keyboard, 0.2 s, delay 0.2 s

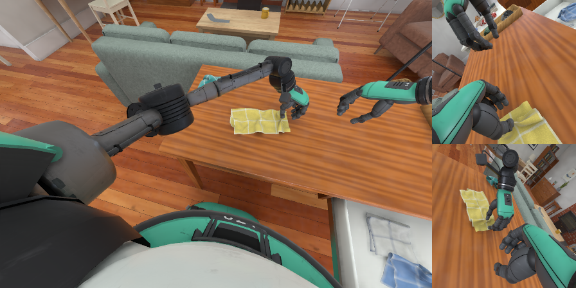R 400 361 294, -3 100 5, -62 -6 78, 27, tips 15 26 125, 21 68 125, 4 67 125, -12 68 122, -27 70 109. L 272 452 372, 2 100 -1, -100 2 8, 26, tips 15 -26 124, 21 -67 125, 4 -67 125, -13 -68 122, -27 -70 110. Base. Head 15 54. Camera 1276, -3 87 48, 100 3 0

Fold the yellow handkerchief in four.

R> d5 s3 L> a5 r8 w4 q7 z6
